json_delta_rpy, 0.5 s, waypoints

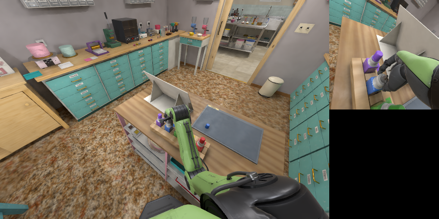R 520 -175 119, 1 0 -100, 100 -9 1, 8, tips 1 30 125, 30 60 126, 7 45 69, -11 41 62. Base. Head -17 46. Camera 127 -24 666, 66 -21 -72, -30 -95 0

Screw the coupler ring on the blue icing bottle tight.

{"arm": {"position": {"x": 0.3, "y": 0.1, "z": -0.2}, "rotation": {"roll": -0.1, "pitch": 0.1, "yaw": -0.1}, "grip": 0.01, "thumb": {"thumb_x": 17.1, "thumb_y": 8.5, "thumb_z": -3.5}, "index": {"index_x": -12.9, "index_y": -7.8, "index_z": -4.1}, "middle": {"middle_x": 0.0, "middle_y": 0.0, "middle_z": -0.8}, "ring": {"ring_x": 0.0, "ring_y": 0.0, "ring_z": 0.1}}}
